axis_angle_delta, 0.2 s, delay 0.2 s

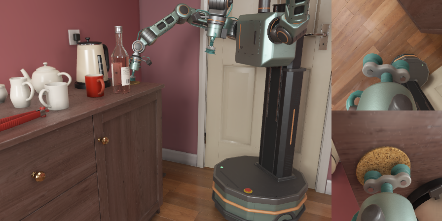R 734 -220 853, 26 4 -96, 47 87 16, 40. L 544 380 1042, 16 -5 -99, -21 -98 1, 40. Camera 1047 1413 1133, -29 -92 -27, -95 30 -1

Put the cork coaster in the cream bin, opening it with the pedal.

right position: 0.4 0.0 -1.1; rotation: -0.01 0.02 -1.00 0.5; gripper: 0.0
left position: 0.0 0.0 0.0
